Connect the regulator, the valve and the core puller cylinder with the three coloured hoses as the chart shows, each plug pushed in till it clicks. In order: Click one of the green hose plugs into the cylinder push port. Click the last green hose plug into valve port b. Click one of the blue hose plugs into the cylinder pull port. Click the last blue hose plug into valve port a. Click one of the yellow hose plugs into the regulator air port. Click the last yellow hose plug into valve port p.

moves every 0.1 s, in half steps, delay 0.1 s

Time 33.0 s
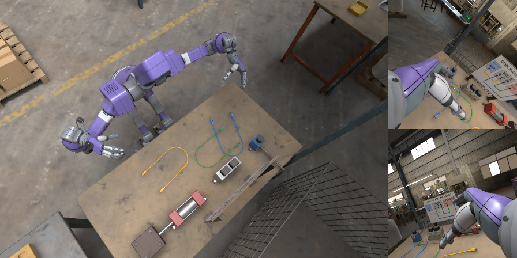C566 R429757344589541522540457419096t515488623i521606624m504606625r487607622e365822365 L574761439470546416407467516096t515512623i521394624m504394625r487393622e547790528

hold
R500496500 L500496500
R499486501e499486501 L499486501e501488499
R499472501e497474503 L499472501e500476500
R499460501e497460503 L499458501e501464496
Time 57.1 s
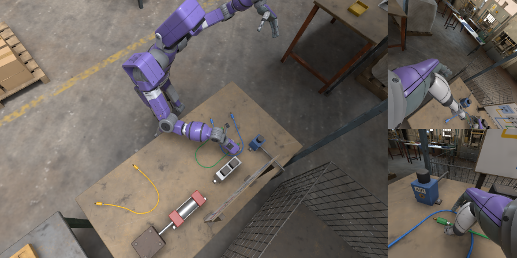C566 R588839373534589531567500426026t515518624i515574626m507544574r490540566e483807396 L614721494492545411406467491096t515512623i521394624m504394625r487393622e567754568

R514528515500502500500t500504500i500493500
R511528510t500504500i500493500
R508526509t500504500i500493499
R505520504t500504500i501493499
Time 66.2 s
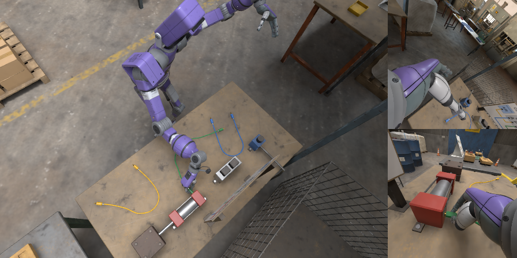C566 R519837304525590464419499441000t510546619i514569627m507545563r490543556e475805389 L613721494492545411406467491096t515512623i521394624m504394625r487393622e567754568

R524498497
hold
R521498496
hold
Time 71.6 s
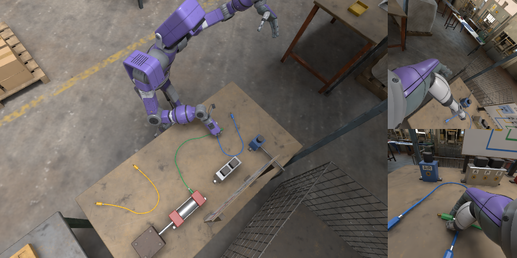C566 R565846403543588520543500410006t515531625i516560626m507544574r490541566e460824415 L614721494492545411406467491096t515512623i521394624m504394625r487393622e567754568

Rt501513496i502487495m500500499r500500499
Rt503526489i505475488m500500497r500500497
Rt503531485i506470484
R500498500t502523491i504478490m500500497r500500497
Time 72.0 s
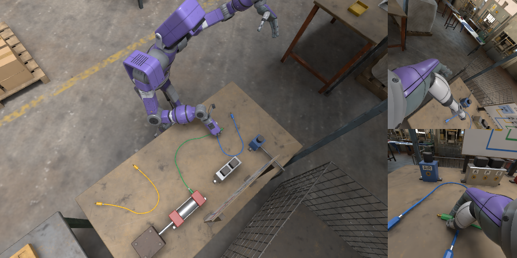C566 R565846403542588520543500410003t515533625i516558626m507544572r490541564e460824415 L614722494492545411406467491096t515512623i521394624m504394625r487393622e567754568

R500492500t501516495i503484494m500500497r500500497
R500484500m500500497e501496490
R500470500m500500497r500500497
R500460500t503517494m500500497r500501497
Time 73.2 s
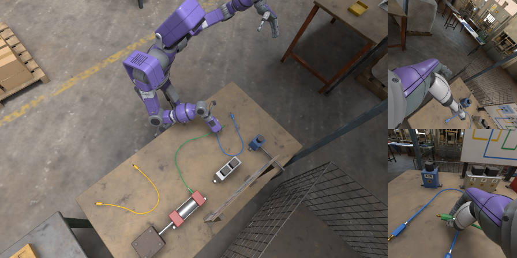C566 R565836402543588520542500409003t515533624i516558626m507544563r490543556e463823413 L614722494492545411406467491096t515512623i521394624m504394625r487393622e567754568

R485484465500532500500
R477482453500540500500
R469482437498548501500t503518494i502482493m500501499r500501500e510498501
R463484424498552501500t503522492i503479491e510494486
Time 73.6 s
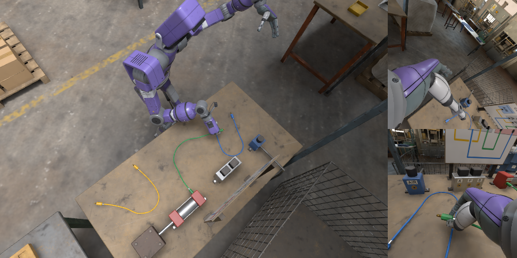C566 R561833394546588510521500402003t515533624i516558626m507544563r490543556e465823415 L614721494492545411406467491096t515512623i521394624m504394625r487393622e567754568

R461488416499554503500t504525490i505476489e510492479
R458492411501554502500t504528488i505473487e512490478
R459494410501554502500t504531486i506470484e514488481
R461500409499554503500t504529487i506471485e519490485
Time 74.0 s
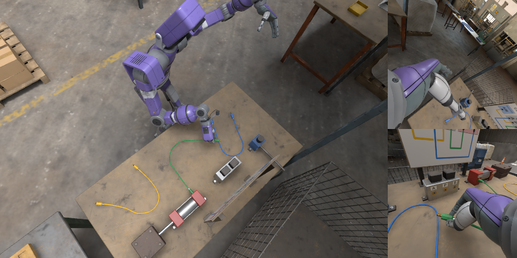C566 R552830374546588490478501402003t516534624i516558626m507545562r490544556e467821411 L614721494492545411406467491096t515512623i521394624m504394625r487393622e567754568

R467506410499554503500t505530486i506470484e529488489
R471510414499554503500t505533484i507467482e534486490
R482512419498552501500e544482491
R489516427498552501500e551478491
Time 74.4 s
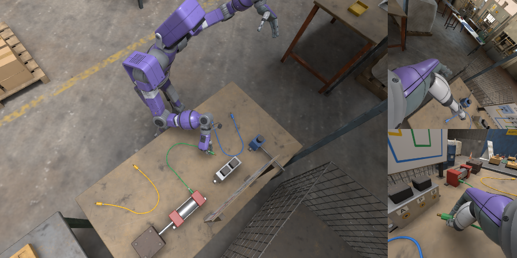C566 R545832356538589474444500417003t516534624i516558625m507545562r490544556e474818408 L614721494492545411406467491096t515512623i521394624m504394625r487393622e567754568

R500520441500548500500
R508518452500542500500
R511516469501532502500
R510512482500522500500
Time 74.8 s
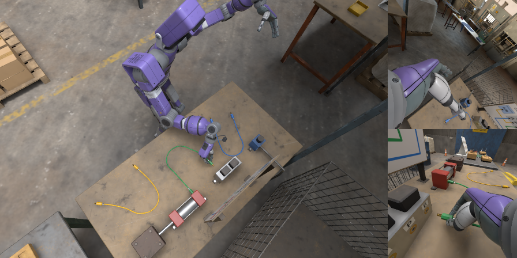C566 R546836345528589465422500438003t516534624i516558625m507545562r490544556e485813407 L614722494492545411406467491096t515512623i521394624m504394625r487393622e567754568

R506506491500512500500
Rt503526489i505474487
Rt502518494i503481492m500500499r500500499
Rt502515495i503484494
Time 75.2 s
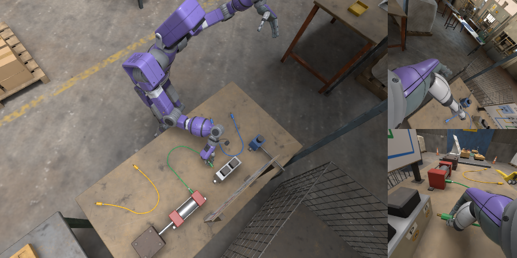C566 R546837344526589463419500442003t516533624i516558626m507545562r490544556e488811407 L614721494492545411406467491096t515512623i521394624m504394625r487393622e567754568

Rm499500500
R502500499m500500501
R507500493498496501500
R512500485498492501500
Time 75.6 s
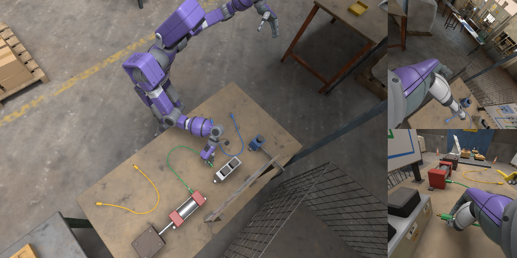C566 R547837343526589463419500441004t516533624i517558626m507545562r490543555e488811407 L614721494492545411406467491096t515512623i521394624m504394625r487393622e567754568

R514500484500492500500
R512500485499492498500
R511502488
R510502489
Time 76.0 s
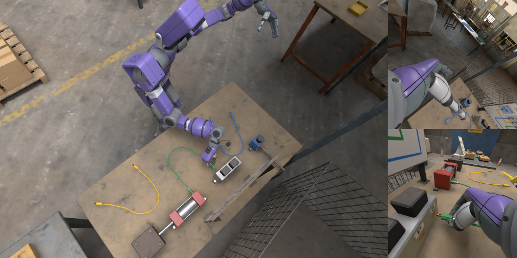C566 R550837340528589464422499437004t516533624i517558626m507545562r490543555e489810405 L614721494492545411406467491096t515512623i521394624m504394625r487393622e567754568

R511498491
R510498489
R510500489
R510500489
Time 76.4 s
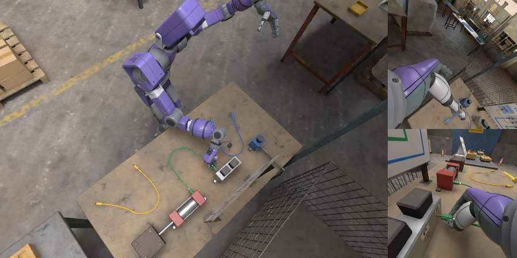C566 R551837338528589464422499437004t516533624i516558626m507545562r490543555e491808405 L614721494492545411406467491096t515512623i521394624m504394625r487393622e567754568

R509498492t503518494i503482492r500500501
Rt504521493i504478491
Rt505524491i504475488
Rt505527489i506473487
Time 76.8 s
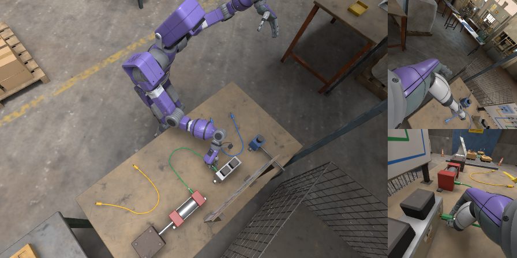C566 R552837337528589464422499437003t515533624i516558625m507545562r490543556e492807404 L614721494492545411406467491096t515512623i521394624m504394625r487393622e567754568

Rt505530487i506470485
Rt506538481i508463478
R508500497t507544474i510457470
R514500496t508545473i511456469
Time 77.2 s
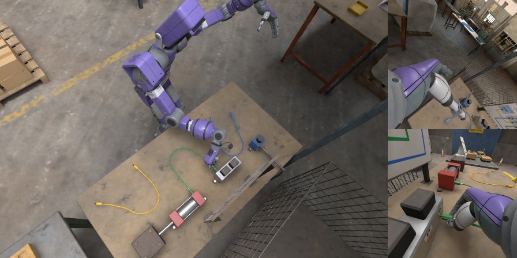C566 R552837337528589464422499437002t515534624i516558625m507545563r490544556e492807404 L614721494492545411406467491096t515512623i521394624m504394625r487393622e567754568

R518498495t508545473i511455468
R521496496t509542474i512452466
R522498493t509538477i513449465
R522498491t508535479i513446463
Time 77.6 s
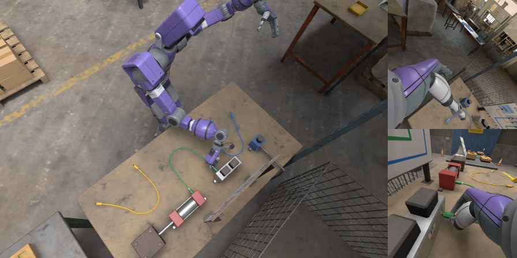C566 R554837338527589464422499438000t514543621i515566626m507545563r490544556e495805404 L614721494492545411406467491096t515512623i521394624m504394625r487393622e567754568

R523498488t507536476i512446466
R523496488
R518496487
R512496485t510532479i513443466
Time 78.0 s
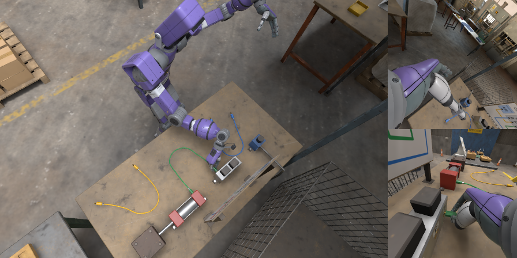C566 R556837337527589464421499438000t510547619i514570626m507545563r490544556e497803404 L614721494492545411406467491096t515512623i521394624m504394625r487393622e567754568

hold
R510496486499496498500
hold
hold
R515496490
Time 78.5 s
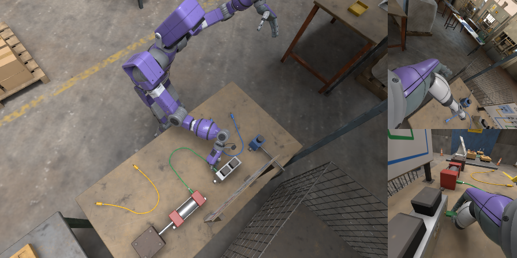C566 R556837337527590465421500438000t510547619i514570626m507545563r490544556e497803404 L614721495492545411406467491096t515512623i521394624m504394625r487393622e567754568

R518496491
R522496493
R523496495
R521496496
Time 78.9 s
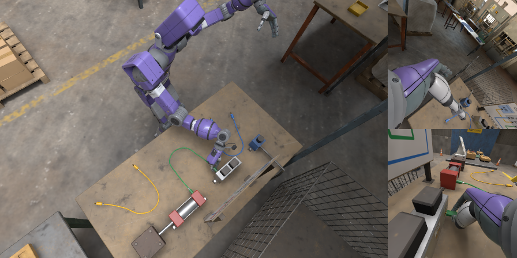C566 R557837337527590465421499439000t510550618i514573626m507545563r490544556e498802404 L613721494492545411406467491096t515512623i521394624m504394625r487393622e567754568

R520496494
R518496495t511527482
R517496494
hold
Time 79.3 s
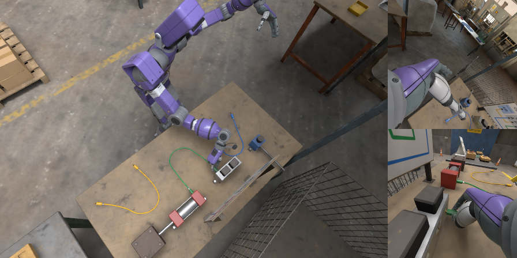C566 R558837338527590464421499439000t511552618i514574626m507545563r490544556e498802404 L614721494492545411406467491096t515512623i521394624m504394625r487393622e567754568

hold
hold
hold
R503496493t506516490i508458486
R493496488t501503499i501492500
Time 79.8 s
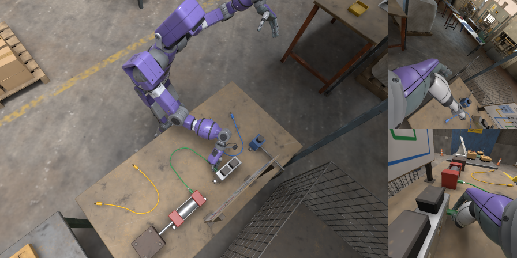C566 R558837337527589465421499438000t511552618i514574626m507545563r490544556e498802404 L614721494492545411406467491096t515512623i521394624m504394625r487393622e567754568

R486498485t500500499i500501500
R481498486t501502499i500504500
R484498489t502502498i500505499
R487494494t502504498i500505500
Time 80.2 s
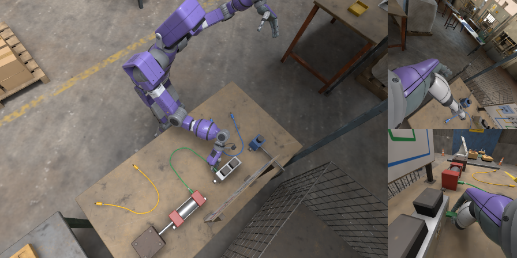C566 R556837336529589465422500437002t508543621i514575627m507545563r490544556e495804403 L614722494492545411406467491096t515512623i521394624m504394625r487393622e567754568

R490482499t503494500i500506499m500499503r500499503
R488472503500498500500t505480502i501507499m500498507r500497506
R488474507500486500500t507473502i501504499m500498507r500497507e473516491
R491482515500472500500t504480503i501500500m500499507r500498506e457526492
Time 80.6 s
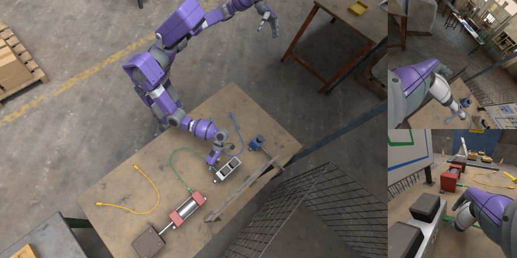C566 R554833336529589465423500436018t513530622i514582626m507543567r490541560e492806403 L614722494492545411406467491096t515512623i521394624m504394625r487393622e567754568

R492488521501460502500t501492502i500496500m499500505r500500504e444532493
R495486529501450502500i500495500r500500503
R497486537500446500500
R503486543500444500500
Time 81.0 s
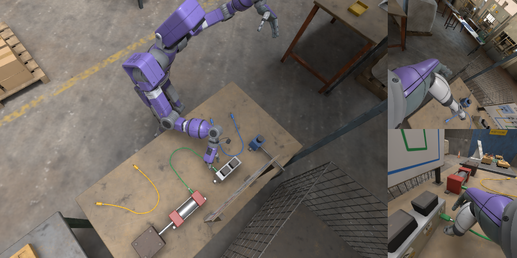C566 R553830341538589475446500416030t515516625i515579626m506543573r490540565e480812402 L614722494492545411406467491096t515512623i521394624m504394625r487393622e567754568

R509488548500442500500i500499500m500500501
R516490551500444500500
R520492558501444502500e459506488
R524494560501444502500
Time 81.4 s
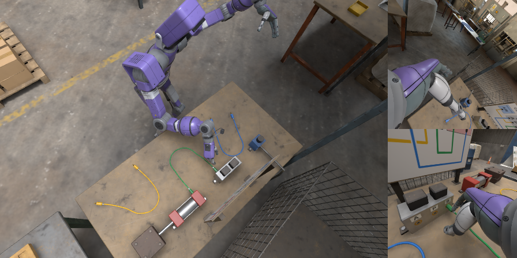C566 R555828352544589492483499401029t515517625i515578626m506543574r490540566e471815401 L614722494492545411406467491096t515512623i521394624m504394625r487393622e567754568

R526496564500444500500
R530496566502444499500
R535498570503444501500
R538498571501444502500
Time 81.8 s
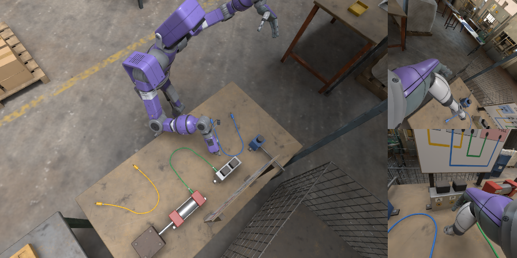C566 R561827367543590510523499403029t515517625i515578626m506543574r490540566e467815399 L614722494492545411406467491096t515512623i521394624m504394625r487393622e567754568

R541500571500444500500
R542502573500444500500
R542504573500444500500
R543506575500444500500e522484486
